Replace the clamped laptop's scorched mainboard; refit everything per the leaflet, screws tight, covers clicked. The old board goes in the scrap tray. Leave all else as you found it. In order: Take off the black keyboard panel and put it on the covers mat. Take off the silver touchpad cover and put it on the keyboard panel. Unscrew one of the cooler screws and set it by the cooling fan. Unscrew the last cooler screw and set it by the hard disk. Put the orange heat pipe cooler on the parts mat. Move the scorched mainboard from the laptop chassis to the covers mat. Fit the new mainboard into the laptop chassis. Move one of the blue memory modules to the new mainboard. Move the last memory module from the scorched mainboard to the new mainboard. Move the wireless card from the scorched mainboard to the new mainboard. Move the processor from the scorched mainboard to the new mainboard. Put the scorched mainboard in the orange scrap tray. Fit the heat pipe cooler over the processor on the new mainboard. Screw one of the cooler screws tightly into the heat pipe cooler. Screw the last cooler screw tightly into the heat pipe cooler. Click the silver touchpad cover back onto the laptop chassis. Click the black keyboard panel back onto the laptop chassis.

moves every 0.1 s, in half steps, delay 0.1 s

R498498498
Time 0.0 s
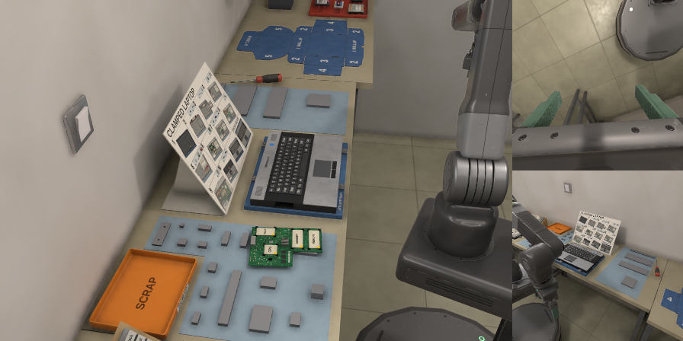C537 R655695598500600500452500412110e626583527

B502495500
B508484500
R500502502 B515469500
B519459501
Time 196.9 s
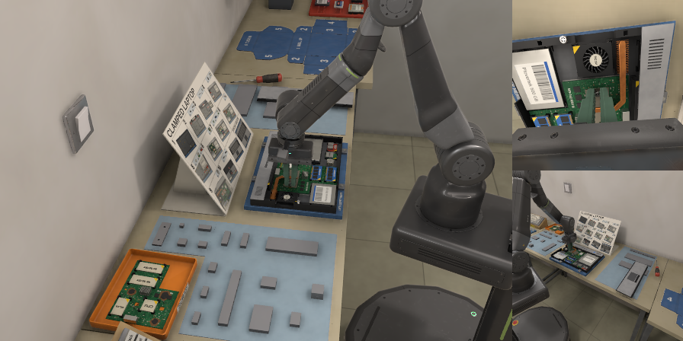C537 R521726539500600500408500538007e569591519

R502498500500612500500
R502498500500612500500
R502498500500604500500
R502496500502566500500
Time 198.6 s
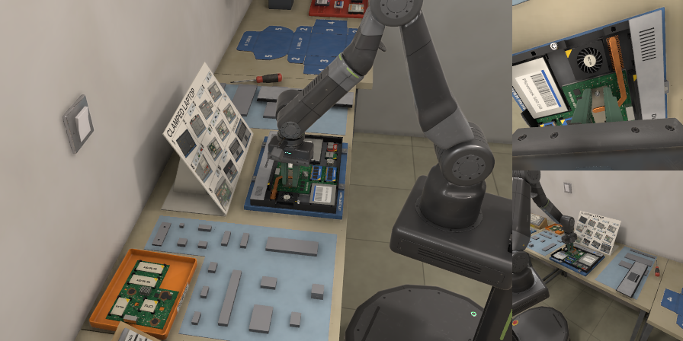C537 R521725539500600500401500514017e569590519

R502498500500388500500
R502500500500388500500
R502500500500388500500
R502500500500388500500
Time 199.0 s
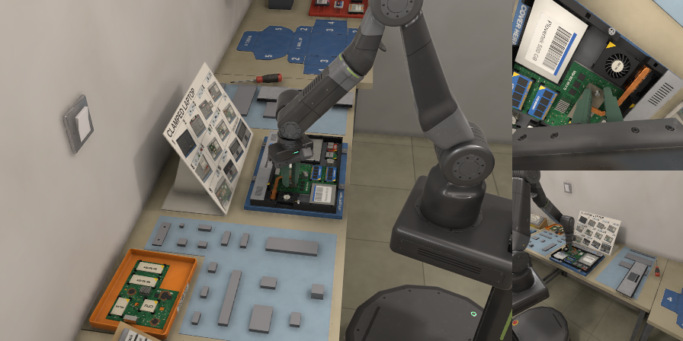C537 R521725539500600500417500444017e569590519

R502498500500388500500
R502498500500390500500
R502498500500390500500
R502500500500388500500
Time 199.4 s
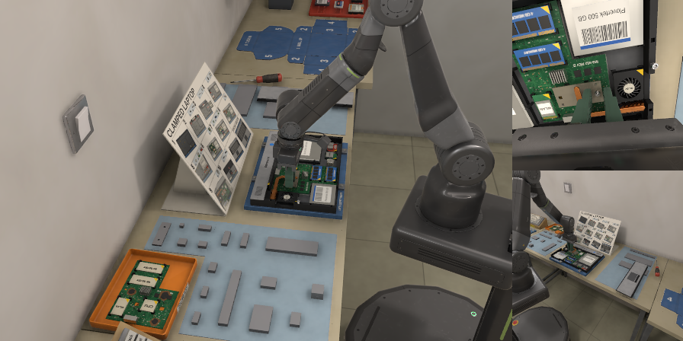C537 R521725539500600500485500401017e570590519

R502500500500388500500
R500498500500388500500
R500498500500388500500
R502498500500388500500
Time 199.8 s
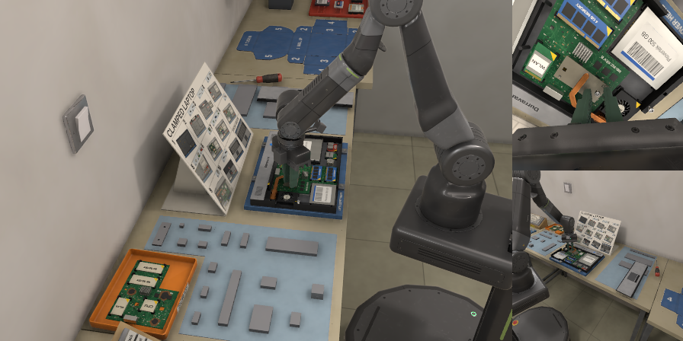C537 R520725539500600500571500430017e569590519

R502500500500388500500
R502498500500388500500
R502498500500388500500
R502498500500388502500
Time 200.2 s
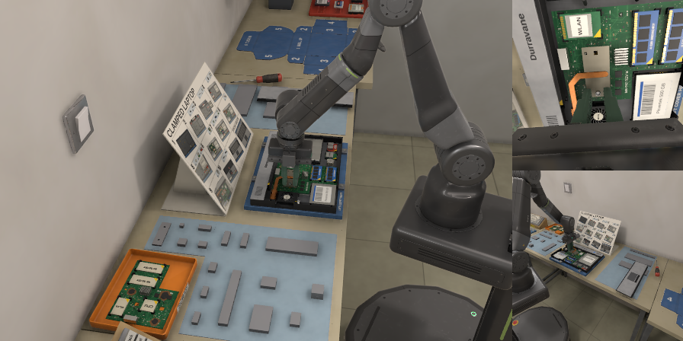C537 R520725539500600500600500495017e569590519

R502500500500388502500
R502500500500388500500
R502500500500390500500
R502500500500396500500
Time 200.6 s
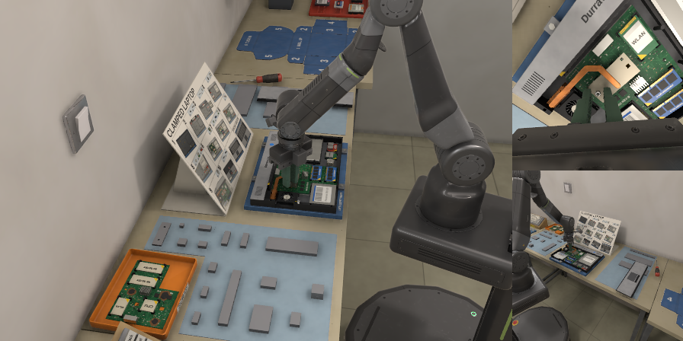C537 R521725539500600500570500571017e569590519

R502500502500434500500
R502500500500476500500
hold
R502498500500500500483
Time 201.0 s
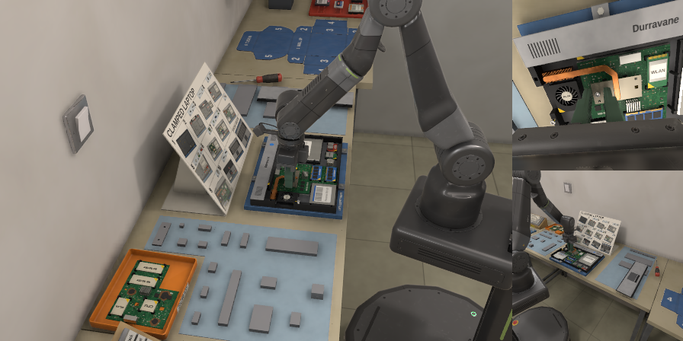C537 R521726539500600500527500596017e569591519

hold
hold
hold
hold
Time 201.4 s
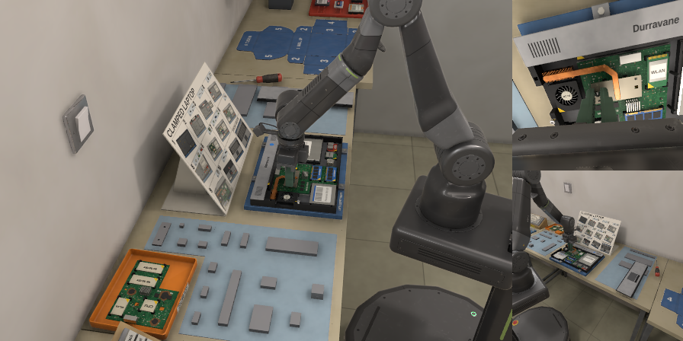C537 R521726539500600500527500596008e569591519

hold
R502500500500508500500
R502500500500548500500
R502500500500588500500
R502500500500608500500
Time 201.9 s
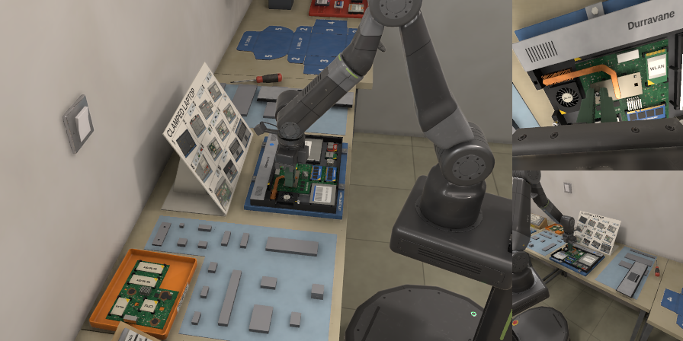C537 R521726539500600500550500587007e569591519

R502500500500612500500
R502500500500612500500
R502500500500612500500
R502500500500612500500
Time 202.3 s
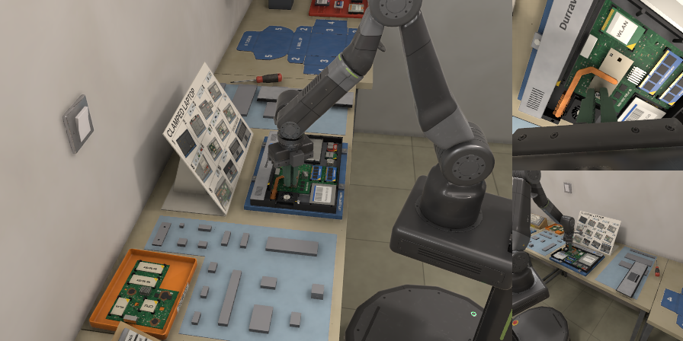C537 R521726539500600500595500532007e569591519

R500500500500610500500
R500500500500610500500
R500500500500612500500
R500500500500612500500
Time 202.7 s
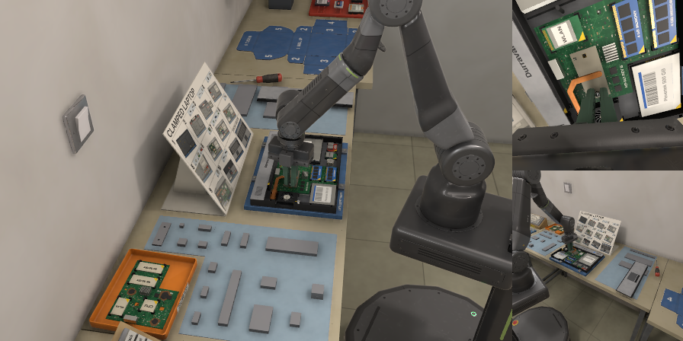C537 R521726539500600500588500452007e569591519

R500500500500612500500
R500500500500612500500
R500500500500612500500
R500500500500612500500
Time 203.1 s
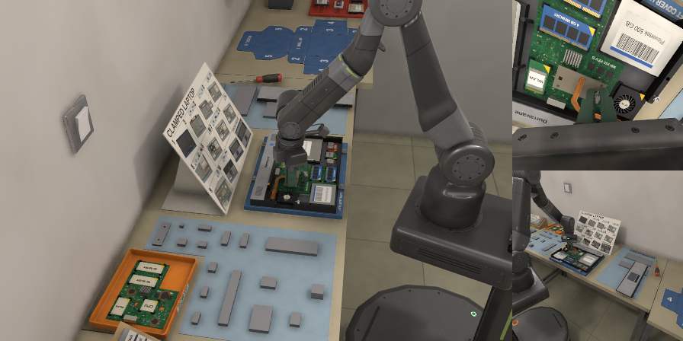C537 R521726539500600500523500403007e569591519

R500500500500612500500
R500500500502612500500
R500500500500612500500
R500500500500612500500
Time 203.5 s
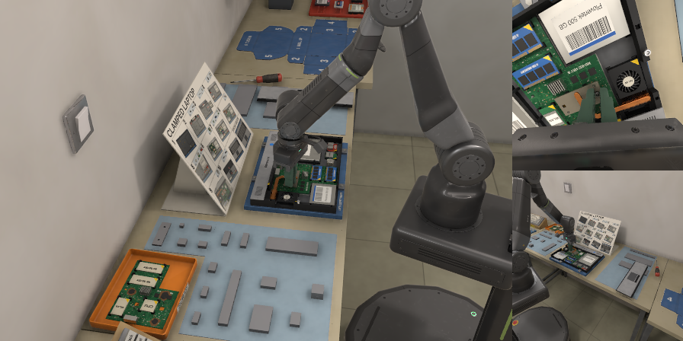C537 R521726539500600500443500418007e569591519

R500500500500612500500
R500500500500612502500
R500500500502612502500
R500500500502612500500
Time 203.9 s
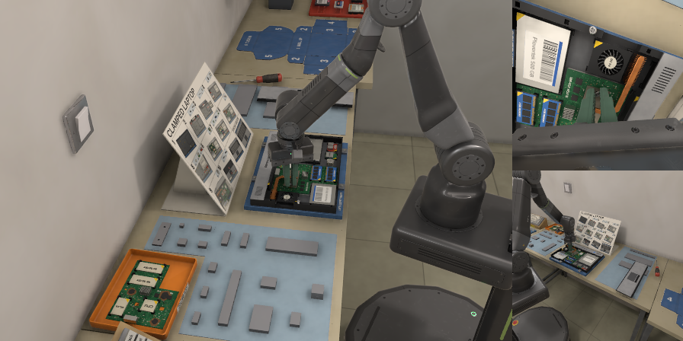C537 R521726539501600500401501488007e569591519

R502500500500612500500
R502500500500612502500
R502500500500612502500
R502500500500612502500
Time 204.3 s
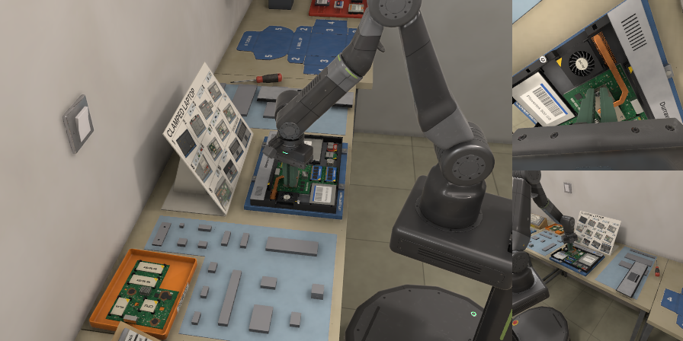C537 R521726539501600500424501565007e569591519

R502500500500604500500
R502500500500566500500
hold
hold
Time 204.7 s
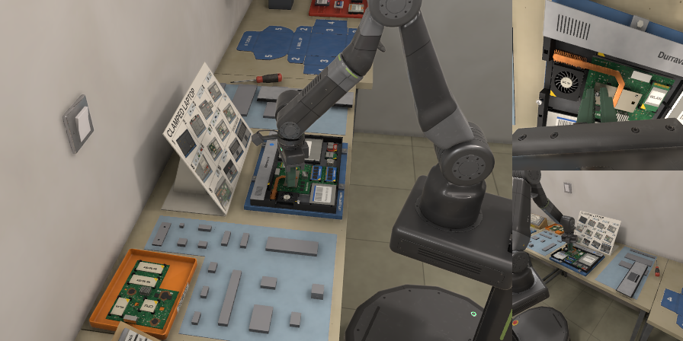C537 R521726539500600500483500599007e569591519

hold
R502500500500500500510
hold
hold
hold
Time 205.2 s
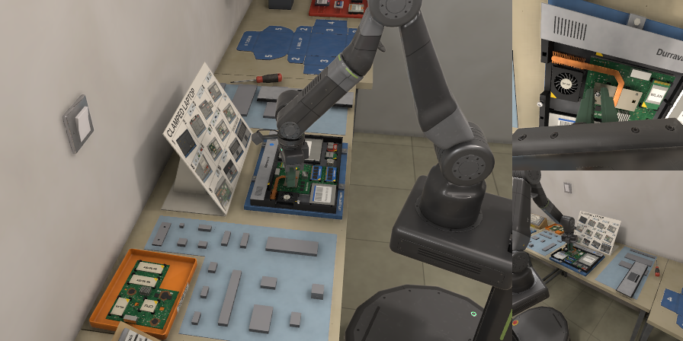C537 R521726539500600500485500599018e569591519

R502498500500474500500
R502496500500430500500
R500496500500400500500
R500496500500390500500
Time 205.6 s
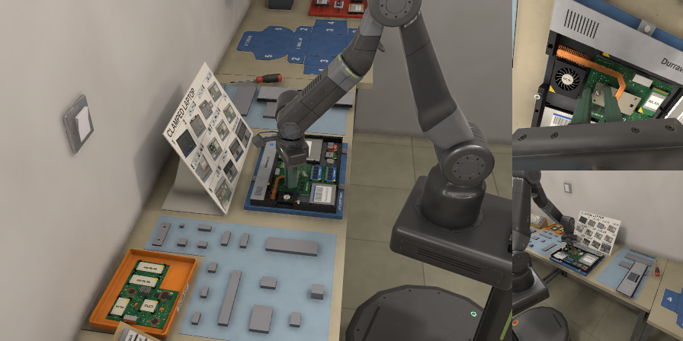C537 R521726539500600500462500592017e569591519

R502498500500388502500
R502498500500388502500
R502498500500388500500
R502498500500388500500
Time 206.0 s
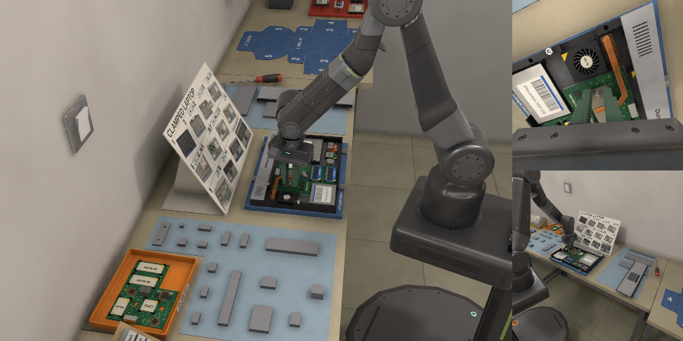C537 R521725539500600500403500524017e569590519

R502500500500390500500
R502500500500390500500
R502500500500388500500
R502498500500388500500
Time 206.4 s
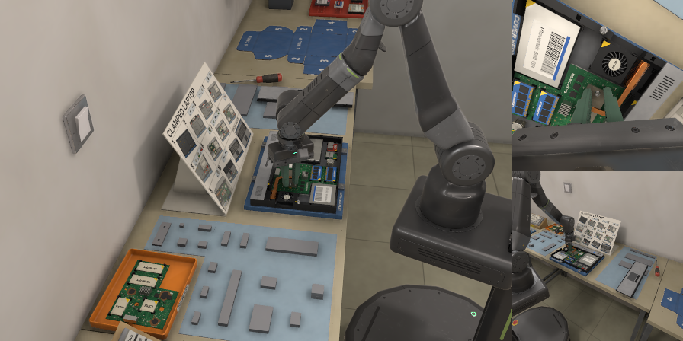C537 R521725539500600500411500454017e569590519

R502498500500388500500
R502498500500388500500
R502500500500388500500
R502500500500388500500
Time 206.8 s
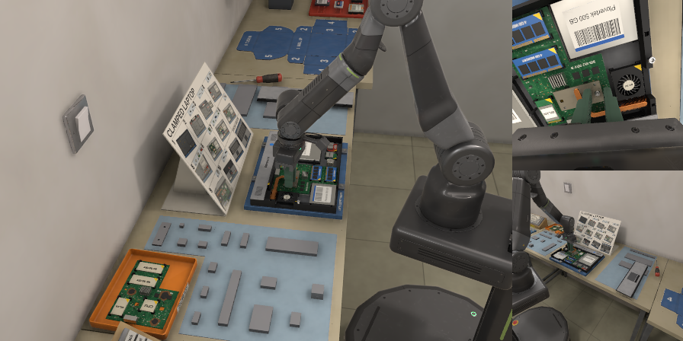C537 R521725539500600500475500403017e569590519

R500498500500388500500
R500498500500388500500
R502498500500388500500
R504500500500388500500
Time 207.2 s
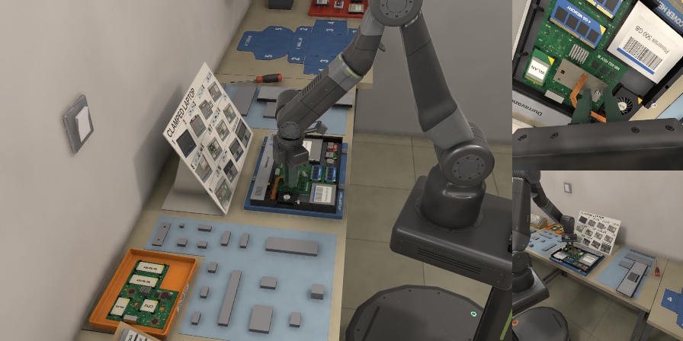C537 R520725539500600500555500417017e569590519

R502500500500388500500
R502498500500388500500
R502498500500388502500
R502498500500390502500
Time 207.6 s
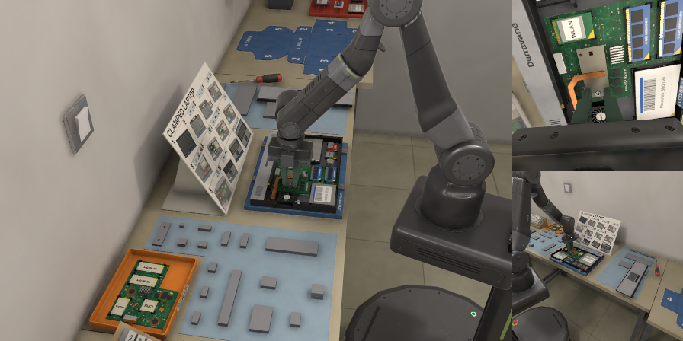C537 R521725539500600500599500485017e569590519

R502500502500390500500
R502500500500388500500
R502500500500388500500
R502500500500388500500
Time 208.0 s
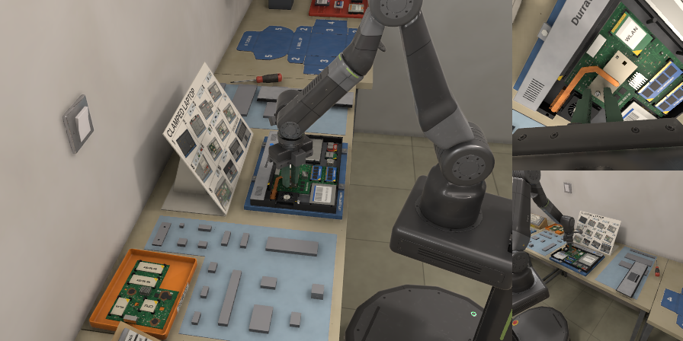C537 R521725539500600500578500563017e569590519

R500500500500412500500
R500500500500458500500
hold
hold
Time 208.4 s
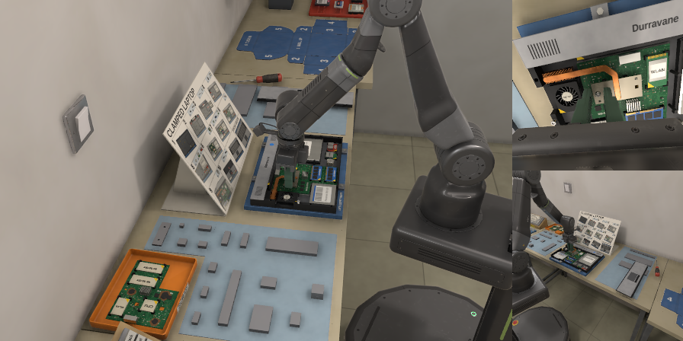C537 R520726539500600500528500596017e569591519

R502498500500500500483
hold
hold
hold
hold
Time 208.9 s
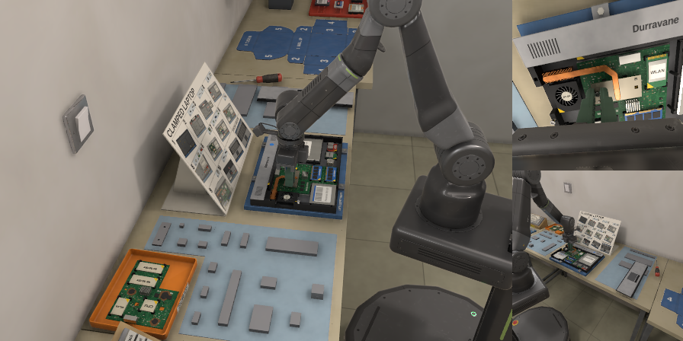C537 R520726539501600500528500596007e569591519

hold
R502500500500508502500
R502500500500546502500
R502500500500588500500
R502500500500608500500
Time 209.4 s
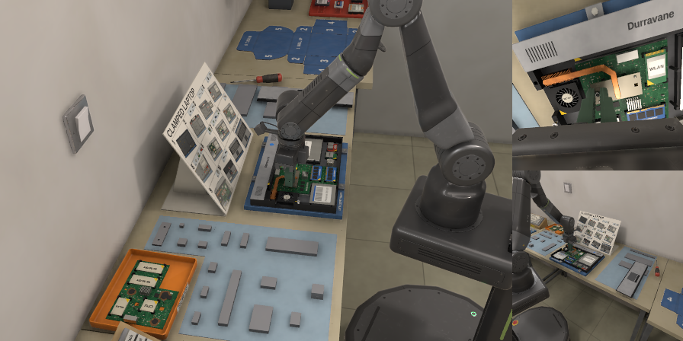C537 R520726539500600500541500591007e569591519

R502500498500612500500
R502500498500612500500
R502500498500610500500
R502500498500612502500
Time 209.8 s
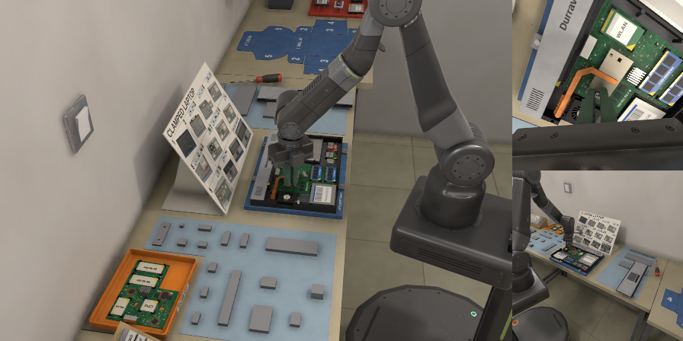C537 R521726539500600500595500532007e569591519

R502500498500612502500
R500500498500612500500
R500500498498612500500
R500500498500612502500
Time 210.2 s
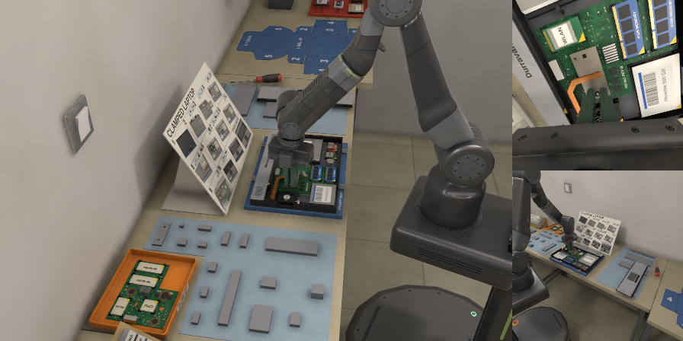C537 R521726539501600500587500451007e569591519

R500500498500612502500
R500500500500612502500
R500500500500612502500
R500500500500612500500
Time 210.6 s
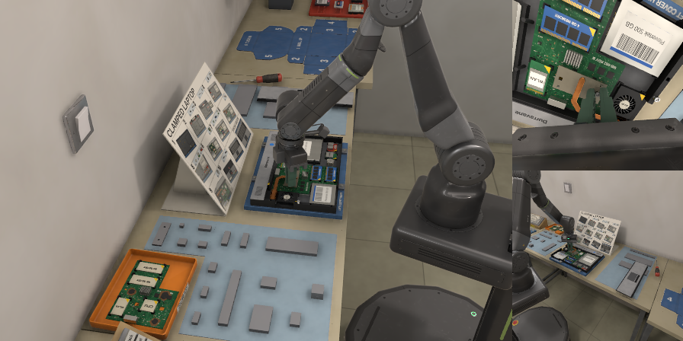C537 R521726539500600500523500403007e569591519

R500500500500612500500
R500500500500612502500
R500500500500612502500
R500500500500612500500
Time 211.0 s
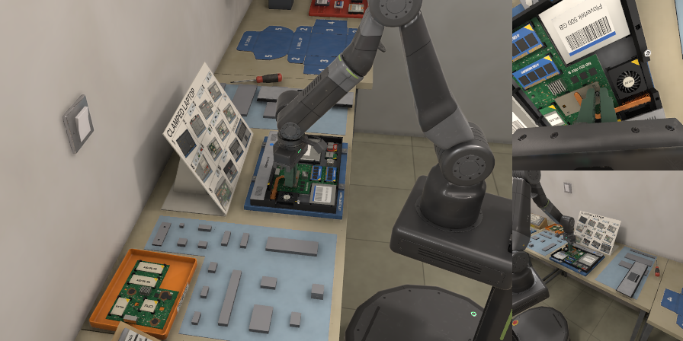C537 R521726539500600500443500418007e569591519

R500500500500612500500
R500500500500612500500
R500500502500612502500
R500500502502612502500
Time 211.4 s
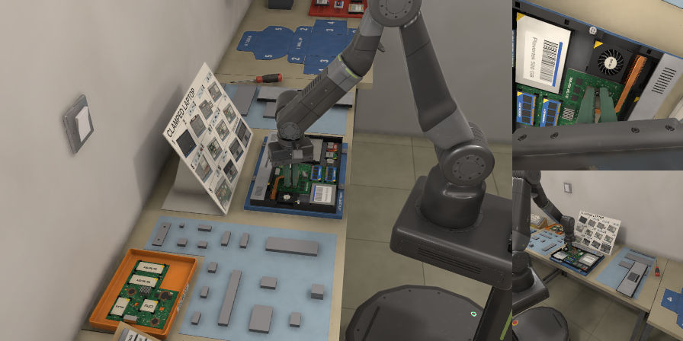C537 R521726539501600500401501487007e569591519

R500500502502612502500
R502500502502612502500
R502500502500612502500
R502500500500612502500
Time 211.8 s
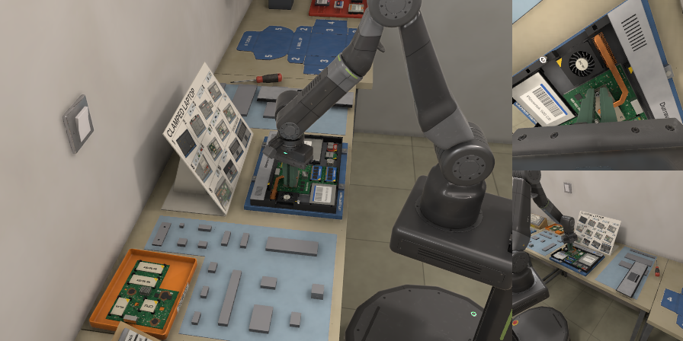C537 R521726539501600500424501565007e569591519

R502500500502604500500
R502500500500566500500
R502500500500524500500
hold
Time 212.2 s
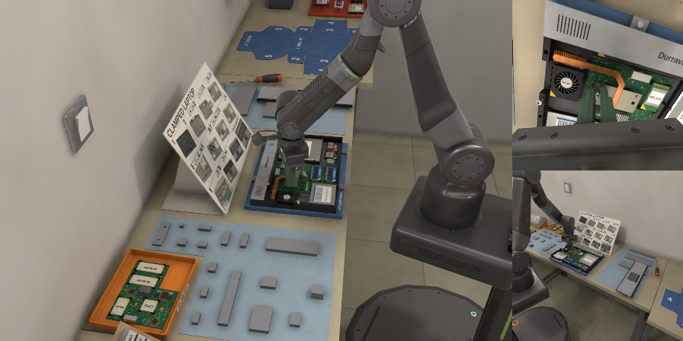C537 R520726539500600500483500599007e569591519

hold
R502500500500500500510
hold
hold
hold
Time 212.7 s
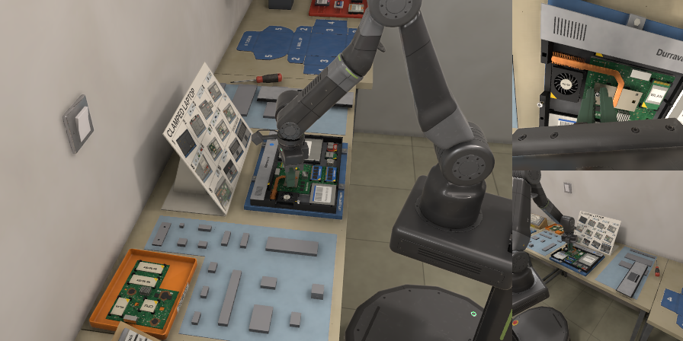C537 R521726539500600500485500599016e569591519

R502498500500492500500
R502496500500454500500
R502496500500414500500
R502496500500396500500
